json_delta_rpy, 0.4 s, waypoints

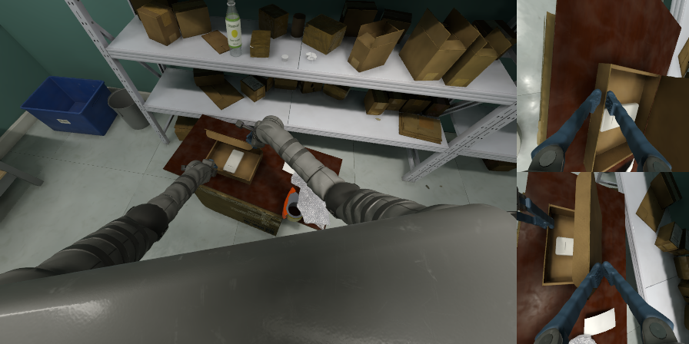R 660 -67 655, 52 23 -82, 84 -33 44, 0. L 625 134 490, 52 -11 -85, 74 -44 51, 8. Camera 84 -11 1408, 47 -8 -88, -16 -99 0

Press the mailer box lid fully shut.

{"right": {"position": {"x": -45.9, "y": 35.6, "z": -39.8}, "rotation": {"roll": 0.1, "pitch": -0.1, "yaw": 0.3}}, "left": {"position": {"x": -0.2, "y": 0.2, "z": 0.0}, "rotation": {"roll": 0.3, "pitch": -0.4, "yaw": 0.3}, "grip": 0.17}}
